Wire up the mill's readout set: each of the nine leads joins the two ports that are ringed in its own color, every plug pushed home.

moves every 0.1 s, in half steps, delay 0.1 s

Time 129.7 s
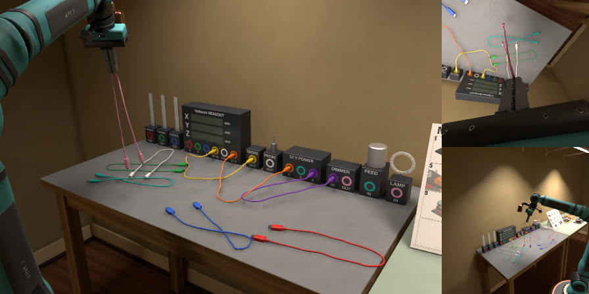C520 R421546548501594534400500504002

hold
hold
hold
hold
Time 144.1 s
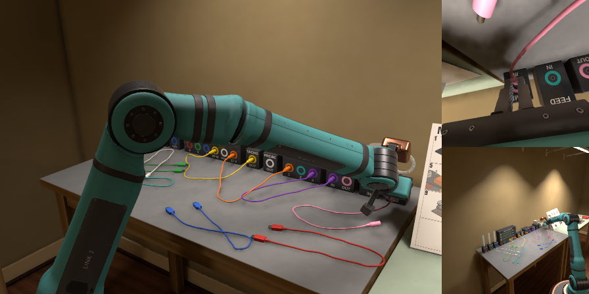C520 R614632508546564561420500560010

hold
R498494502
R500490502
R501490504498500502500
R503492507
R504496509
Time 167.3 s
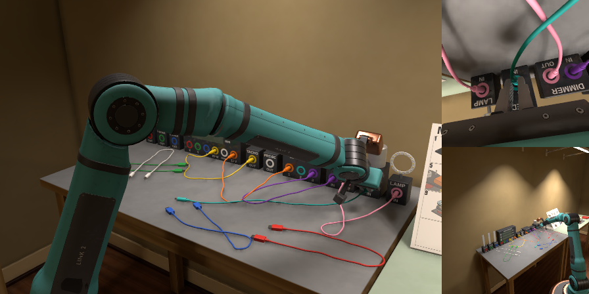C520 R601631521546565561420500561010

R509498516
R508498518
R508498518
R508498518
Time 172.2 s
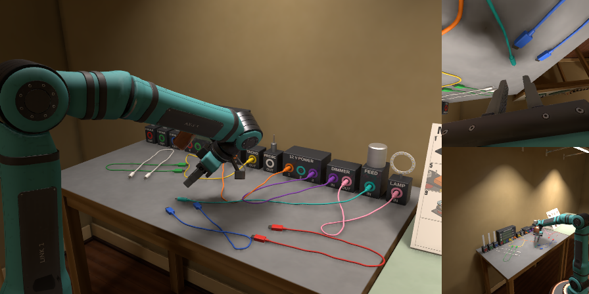C520 R472625526431570518475500403028

R477546503500502500500
R474556505500504500500
R479556504
R485548503
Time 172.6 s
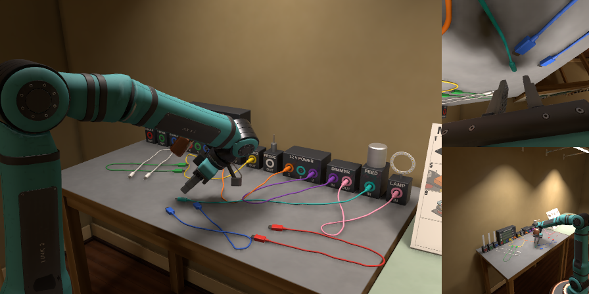C520 R469631526431570518474500403028

R492532500
R496518499
R496506499
hold
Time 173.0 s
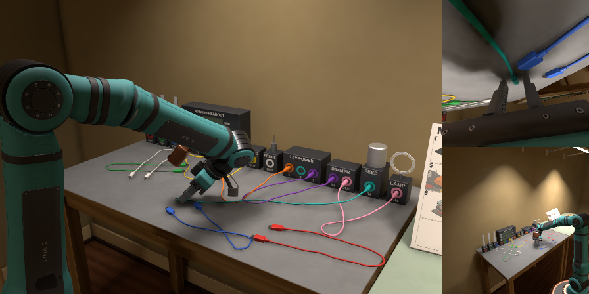C520 R467638527431570519473500404028

hold
R500498498500500498472
hold
hold
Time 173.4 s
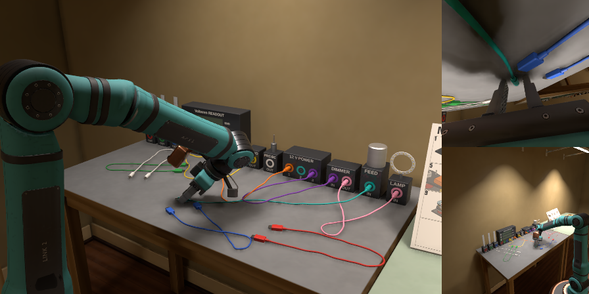C520 R467638527432570519473500404025

hold
R498498500
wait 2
R498474498
R504450499500504500500
R527426506500520500500
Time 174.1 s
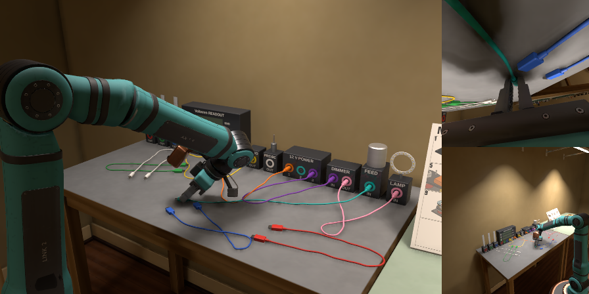C520 R467638527432571519473500404011

R556420514500540500500
R587432523500560500500
R607450527502572500500
R617466529502580500500
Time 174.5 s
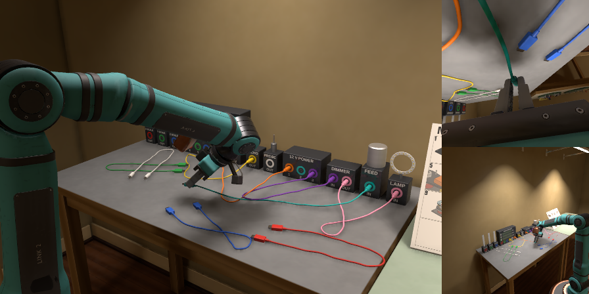C520 R477625529438571533452499412011

R622478530502582500500
R622486530500584498500
R623492528500584498500
R625494529500584498500
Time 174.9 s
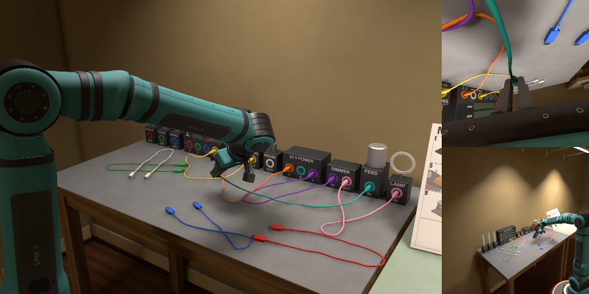C520 R494622534455570555421499438011

R625496529500584498500
R625498529500584498500
R623502526500586498500
R623504526501586496500
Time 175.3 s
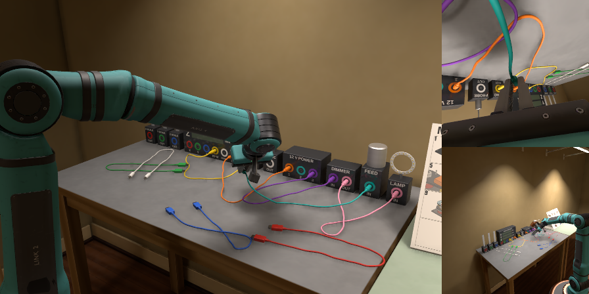C520 R517621539490571570401498487011

R624508524501586496500
R625512527501584496500
R625520529500582498500
R611530536500568498500
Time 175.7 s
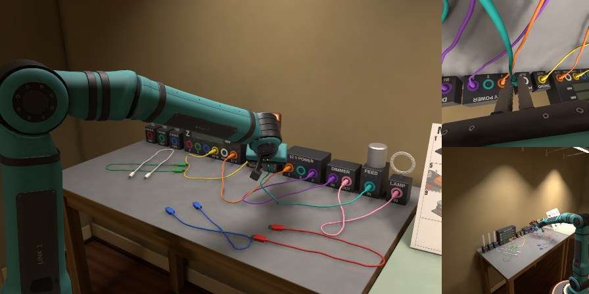C520 R536622543520571568404499529011

R593540542500552498500
R565542540500530498500
R542536535
R520522521
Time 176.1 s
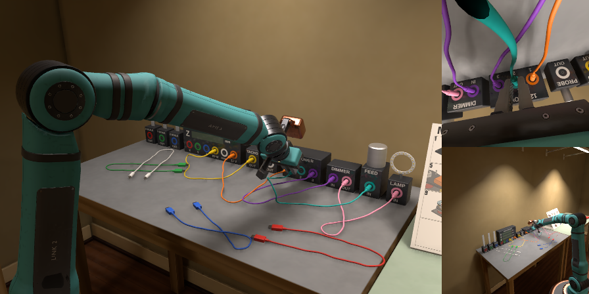C520 R552628549541571558419499559011

hold
R502502502500500498500
hold
hold
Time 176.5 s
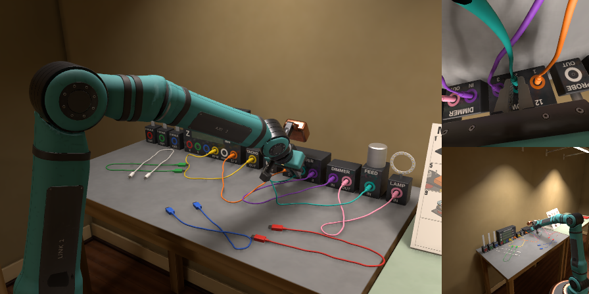C520 R555631551542571557420499560011

R498498500
hold
R498494502
R501494504
R503494507
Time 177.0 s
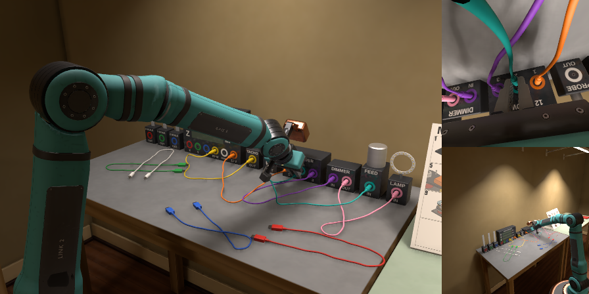C520 R555631552542571557420500560011

R506496509498500500500
R506496509
R506496509
R506498509
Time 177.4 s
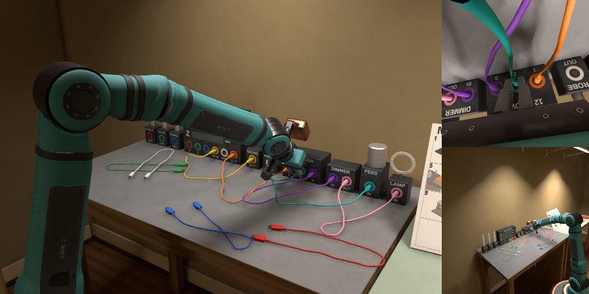C520 R556631553542571556420500560011

R506498509
R510498512
R509498514
R511498515
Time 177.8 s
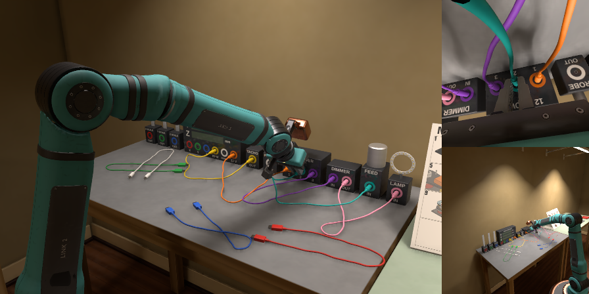C520 R557631554542572556420500560011

R513498517
R514500519
R511500517
R509498514
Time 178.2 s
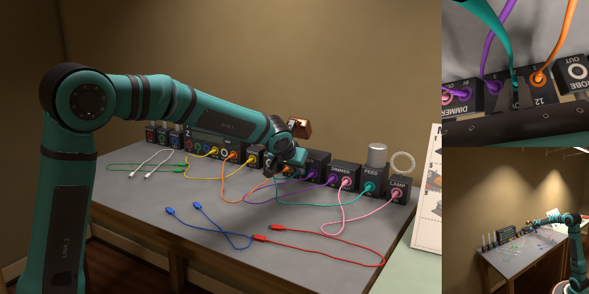C520 R558631555541573555420500560011

hold
hold
R505498505
R500498498505500497510
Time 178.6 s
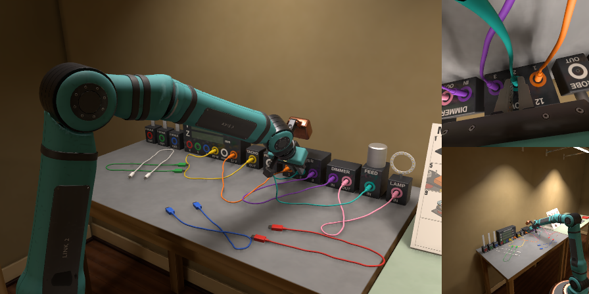C520 R558631555541573555420500560011

R498498498
hold
hold
hold
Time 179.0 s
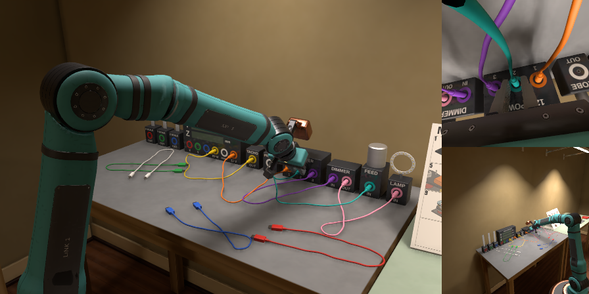C520 R558631555542571556420500560021

R498496498
hold
hold
hold
R489480485
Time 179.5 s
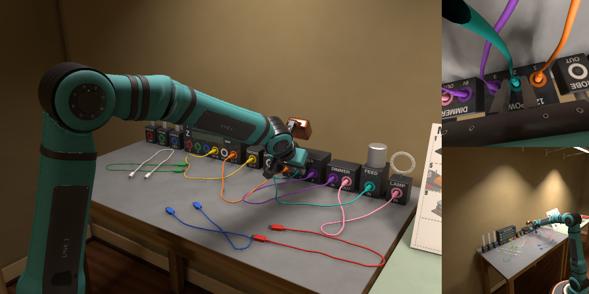C520 R558631555542571556420500560021

R475462472500502500500
R453452472495512505500
R433454479490524510517
R421470495485534515500
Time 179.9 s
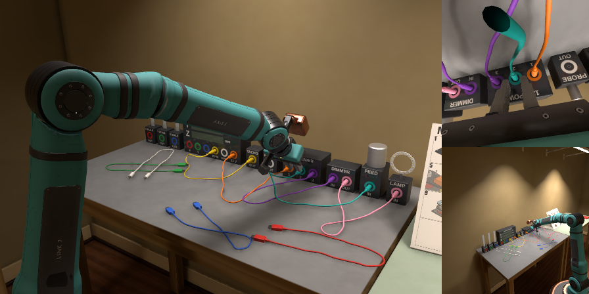C520 R552625551543573552423499564027

R417480507482542517500
R415486513482546519500
R404488518483554521500
R393490522485562523500
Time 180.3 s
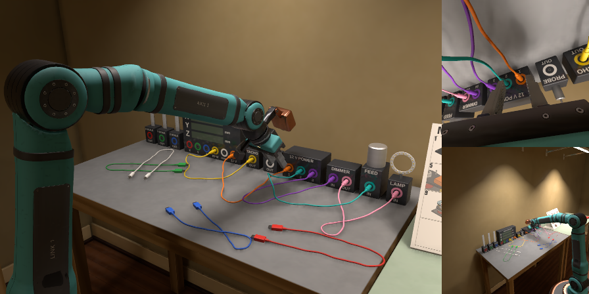C520 R537623553546582533442499581038

R376492527487570522500
R360494531490578520500
R348496533495584515500
R340496533497588512500
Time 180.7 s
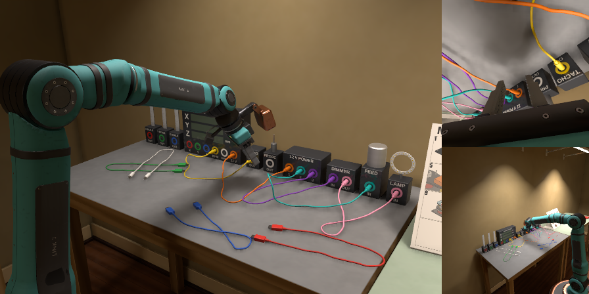C520 R519622558545589512474500597038

R336496532500590508500
R335498534501590506500
R333498534499590504500
R333498536500588502500
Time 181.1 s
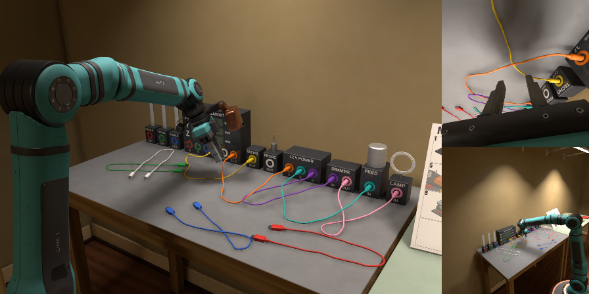C520 R489622565541590487531499595038

R331498535500588502500
R331498535500588502500
R329498535499590504500
R329498535499590504500
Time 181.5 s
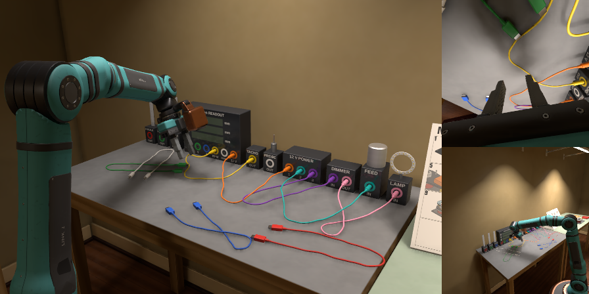C520 R461621571530590469573499568038

R338498533499584504500
R354502530499576504500
R390512519499558504500
R431524508501538504500
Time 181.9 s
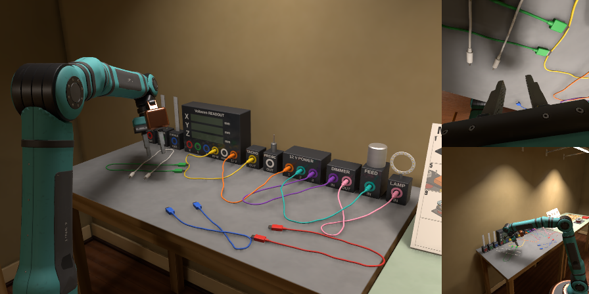C520 R437622577514590459595498530038

R466526497
hold
R495506497500502502500
hold
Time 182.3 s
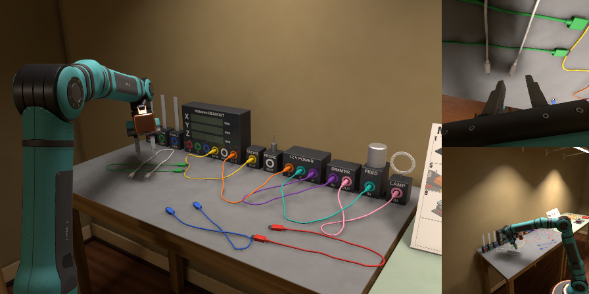C520 R433625577510591459598500522038

R498498498
hold
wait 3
R501496496
hold
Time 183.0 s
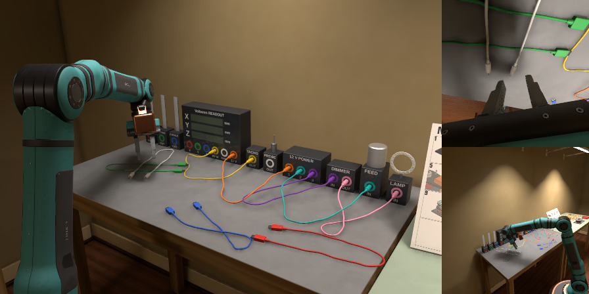C520 R433625577509590458598500522038

hold
hold
R498498498500498500500
R500496498500488500500
R502496498500474500500
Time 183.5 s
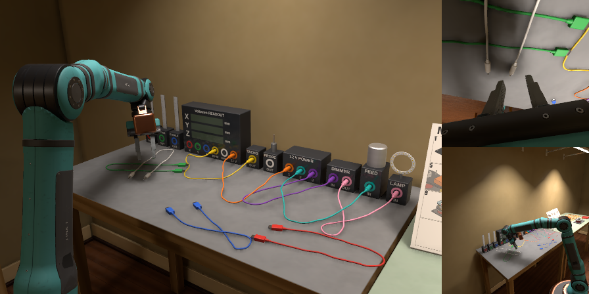C520 R433625577510590458597500522038

R504492499502454500500
R507492497502436500500
R506490499502424500500
R508488500500416500500
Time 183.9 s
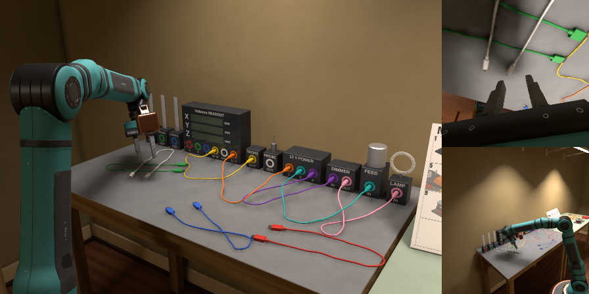C520 R434625577520591463588500547038

R508488502500414498500
R508490502500412498500
R505490503500412498500
R505492503500412500500
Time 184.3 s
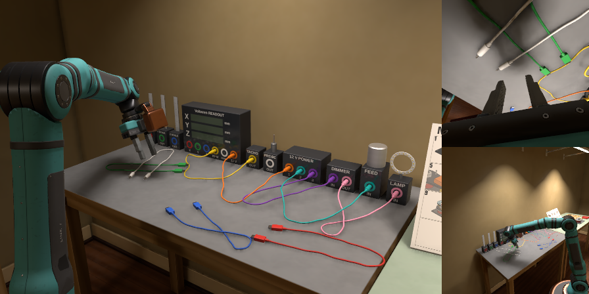C520 R435623577535591476555500584038

R505490505502414500500
R505492503502414500500
R503492505502414500500
R501494504502412498500
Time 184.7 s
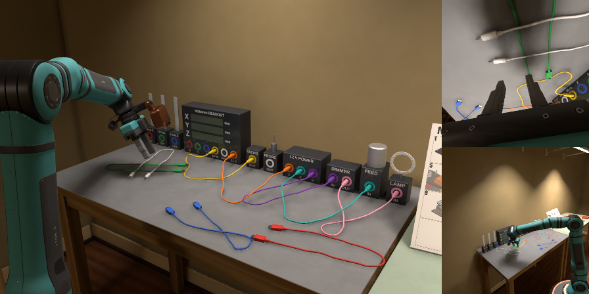C520 R436623578542591494514501599038

R501494504502412498500
R502494502502412500500
R502494502502414500500
R500496502502414500500
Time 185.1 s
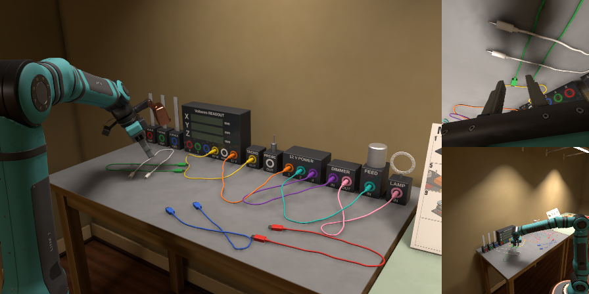C520 R436622580540591515464500593038

R498496502502414500500
R498496502502412500500
R498496502502412500500
R498496502500412500500
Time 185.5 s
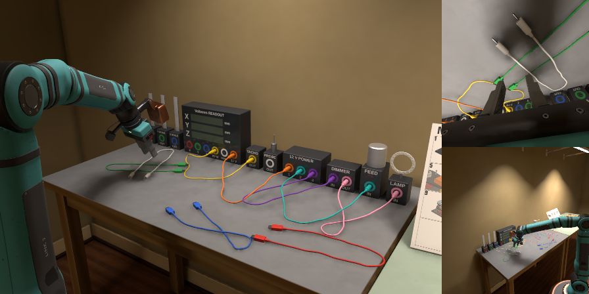C520 R436622580525591534420500560038

R496496501500412500500
R496496499500412500500
R497496497502412500500
R497496497502412500500
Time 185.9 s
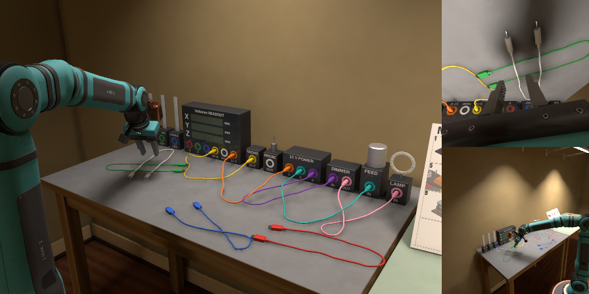C520 R436622581506591541401500513038

R497496497502412500500
R497496497502412500500
R497496495500412500500
R497498493500412500500
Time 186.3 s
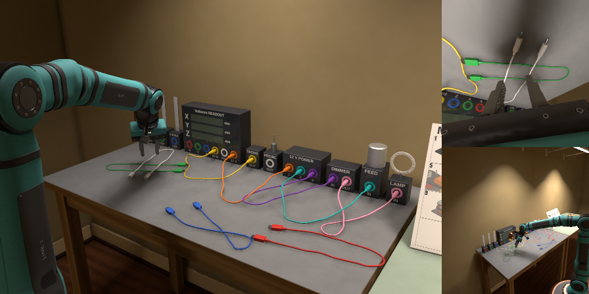C520 R435622581485591539407500464038

R497496493500412500500
R498498491500412502500
R498496491500412502500
R498496491500412502500
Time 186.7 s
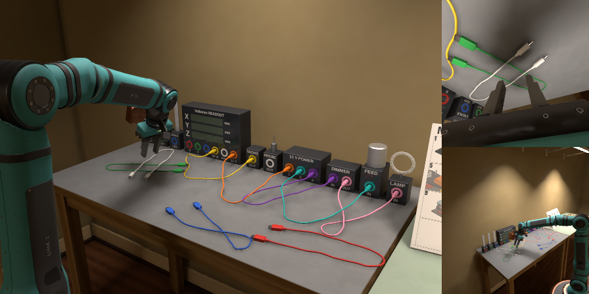C520 R435622580470591529431500427038

R500496492500412500500
R500498490500412500500
R502496490500412500500
R502496490498414500500
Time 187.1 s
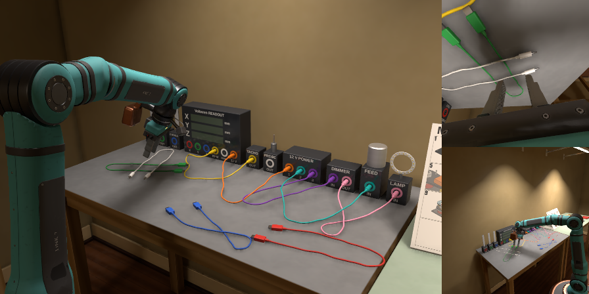C520 R435622579459591511475501403038

R502496490498414500500
R504496491498414500500
R504496491500412500500
R506498491500414500500
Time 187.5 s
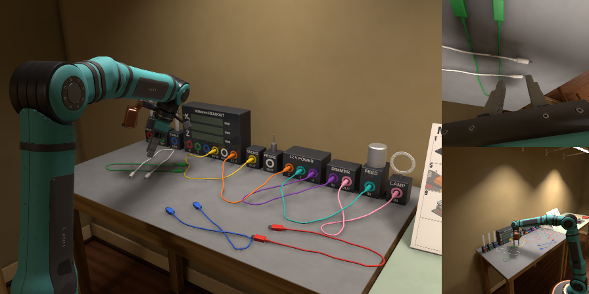C520 R436621578460591487531500405038

R504502491498420500500
R504506491498432500500
R500514490498452500500
R496522489500472500500
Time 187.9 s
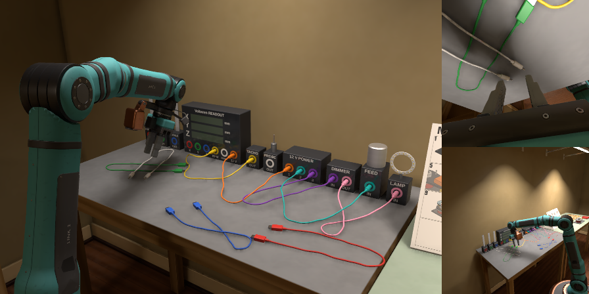C520 R436622576469591471569500428038

R496518491
R497510493500496500500
R499502496
hold
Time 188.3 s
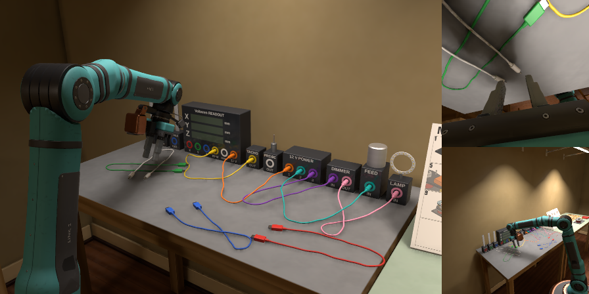C520 R436625575472591468575500434038

hold
hold
R493510492500498500500
R489526485500496500500
R482544480500494500500
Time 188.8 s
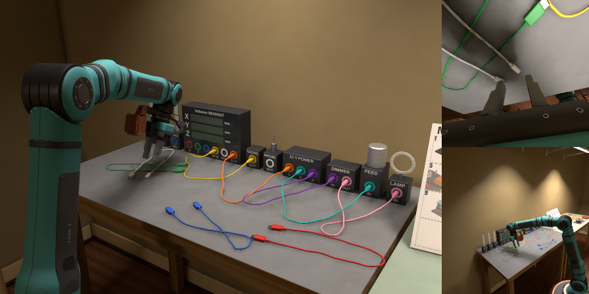C520 R435626575472590468575500434038

R480554477500492500500
R484554480
R489548485
R494532491
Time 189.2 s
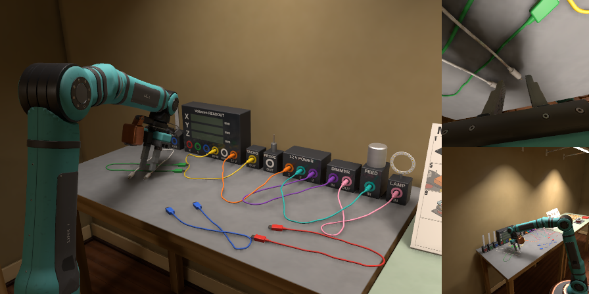C520 R432635572473590467578500437038

R497518495
R498506498
hold
R498498498502500500462
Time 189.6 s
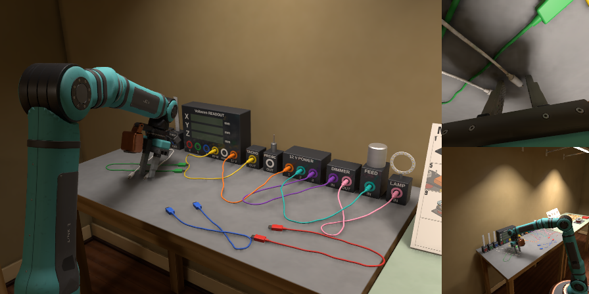C520 R432639571473590466578500437038

hold
hold
hold
hold
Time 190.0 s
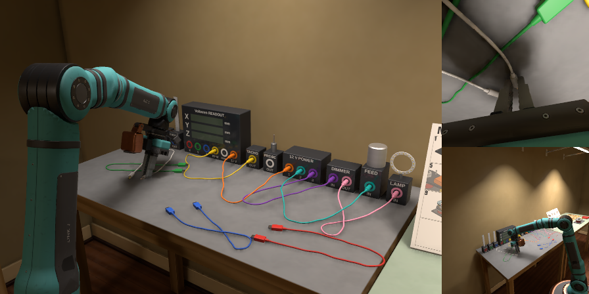C520 R432639571473590467578500437011

hold
R500474498
R499448494500502498500
R497408477500518498500
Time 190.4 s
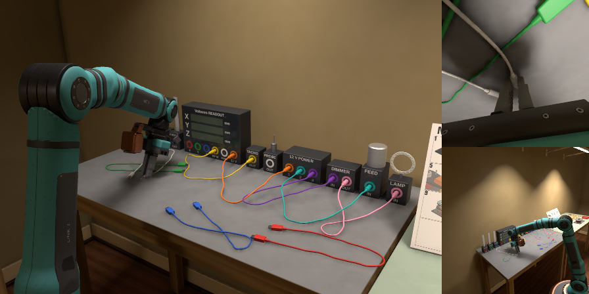C520 R432637571473590467578500437010

R493384456500540500500
R490370432500562500500
R491368418500576502500
R504374415500584502500
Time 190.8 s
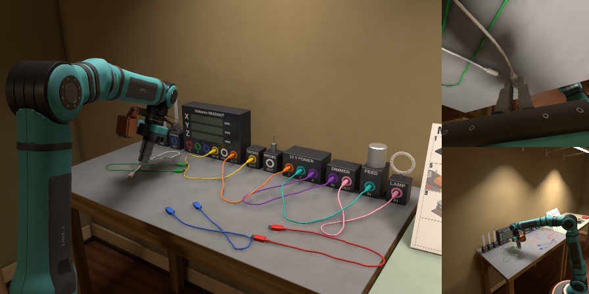C520 R431619564467591474561500421010

R520382414500586502500
R544388419500586502500
R562392421500586500500
R579394425500588500500
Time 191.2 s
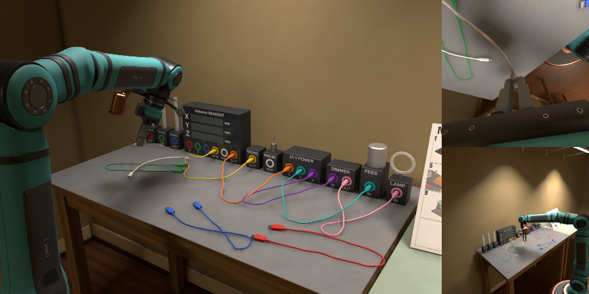C520 R435600551457590493516500401010

R592398426500588500500
R603400428500588500500
R611402430500586500500
R619404431500586498500
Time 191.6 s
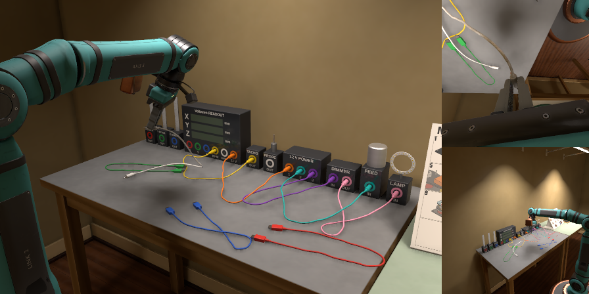C520 R450583539459590515466500406010

R623406432500586498500
R629408433500586498500
R632414436500586498500
R635426443500586498500
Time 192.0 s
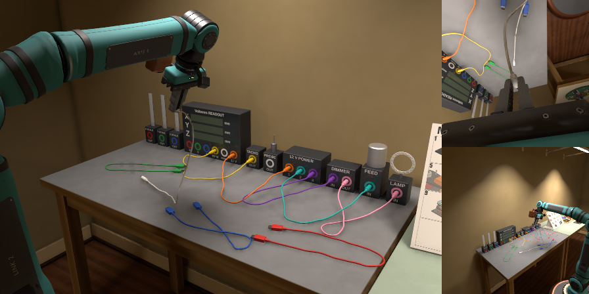C520 R468569529469590531429499429010

R635438453500586498500
R636458466500588498500
R635480482498588498500
R632516504498586498500
